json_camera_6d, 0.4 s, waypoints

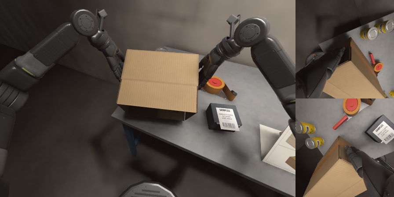R 141 -118 519, -91 9 41, 40 51 76, 29, tips 56 104 74, 27 143 97, 4 154 101, -17 144 98, -40 123 85. L -42 -137 536, 93 27 24, 34 -43 -83, 30, tips 56 -104 74, 27 -144 97, 4 -154 101, -17 -145 97, -40 -123 85. Base. Head 5 47. Camera 598, -1 -64 -77
{"right": {"position": [0.141, -0.118, 0.519], "rotation": [0.137, -0.858, 0.495, 0.400, 0.506, 0.765], "gripper": 0.029, "thumb": [0.056, 0.104, 0.074], "index": [0.027, 0.143, 0.097], "middle": [0.004, 0.154, 0.101], "ring": [-0.017, 0.144, 0.098], "little": [-0.040, 0.123, 0.085]}, "left": {"position": [-0.042, -0.137, 0.536], "rotation": [0.125, -0.858, 0.498, 0.342, -0.434, -0.833], "gripper": 0.030, "thumb": [0.056, -0.104, 0.074], "index": [0.027, -0.144, 0.097], "middle": [0.004, -0.154, 0.101], "ring": [-0.017, -0.145, 0.097], "little": [-0.040, -0.123, 0.085]}, "base": [0.000, 0.000, 0.000], "head": [0.089, 0.820]}

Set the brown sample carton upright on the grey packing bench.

{"right": {"position": [0.141, -0.130, 0.543], "rotation": [0.136, -0.658, 0.740, 0.329, 0.735, 0.593], "gripper": 0.016, "thumb": [0.056, 0.104, 0.074], "index": [0.026, 0.143, 0.099], "middle": [0.005, 0.145, 0.111], "ring": [-0.017, 0.140, 0.102], "little": [-0.040, 0.122, 0.085]}, "left": {"position": [-0.032, -0.150, 0.560], "rotation": [0.136, -0.657, 0.742, 0.354, -0.667, -0.656], "gripper": 0.014, "thumb": [0.055, -0.104, 0.074], "index": [0.027, -0.140, 0.101], "middle": [0.004, -0.148, 0.109], "ring": [-0.017, -0.142, 0.101], "little": [-0.040, -0.122, 0.085]}, "base": [0.000, 0.000, 0.001], "head": [0.088, 0.820]}
